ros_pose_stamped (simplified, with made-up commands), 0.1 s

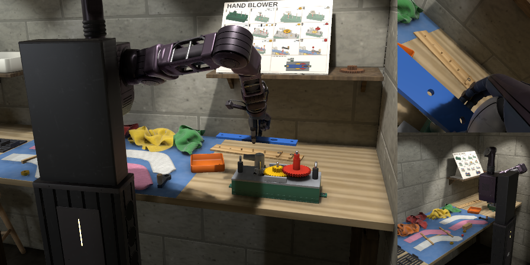R 231 -456 155, 0 1 -100, 99 -13 0, 38, tips 13 14 105, 20 64 105, 5 64 105, -9 36 47, -18 35 43. Base. Camera -1077 -582 579, 93 23 -29, 23 -97 -4
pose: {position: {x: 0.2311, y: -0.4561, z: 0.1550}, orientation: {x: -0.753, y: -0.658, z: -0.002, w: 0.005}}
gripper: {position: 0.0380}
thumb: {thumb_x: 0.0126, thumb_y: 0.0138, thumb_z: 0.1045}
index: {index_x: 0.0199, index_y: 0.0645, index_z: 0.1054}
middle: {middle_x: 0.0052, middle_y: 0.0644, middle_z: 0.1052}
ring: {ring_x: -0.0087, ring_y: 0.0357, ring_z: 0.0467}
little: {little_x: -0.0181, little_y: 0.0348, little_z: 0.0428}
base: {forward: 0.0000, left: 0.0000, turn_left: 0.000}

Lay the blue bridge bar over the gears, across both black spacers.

pose: {position: {x: 0.2056, y: -0.4805, z: 0.1639}, orientation: {x: -0.748, y: -0.663, z: 0.000, w: 0.002}}
gripper: {position: 0.0231}
thumb: {thumb_x: 0.0147, thumb_y: 0.0438, thumb_z: 0.0956}
index: {index_x: 0.0186, index_y: 0.0479, index_z: 0.1013}
middle: {middle_x: 0.0050, middle_y: 0.0496, middle_z: 0.1008}
ring: {ring_x: -0.0090, ring_y: 0.0351, ring_z: 0.0471}
little: {little_x: -0.0176, little_y: 0.0340, little_z: 0.0435}
base: {forward: 0.0001, left: -0.0001, turn_left: 0.000}
